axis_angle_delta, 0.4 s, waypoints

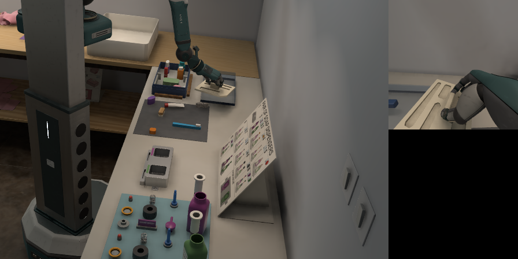R 493 -422 126, 55 6 -83, 11 -99 1, 24, tips 15 20 124, 15 73 125, 7 45 63. Base. Camera -1257 -1331 1026, 75 43 -51, 54 -84 10

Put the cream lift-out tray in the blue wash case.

position: 0.2 14.6 -0.1; rotation: 0.02 -0.01 1.00 10.9; gripper: 0.9; thumb: 0.1 1.5 -0.3; index: 0.2 -1.5 -0.3; middle: 0.0 0.0 0.0
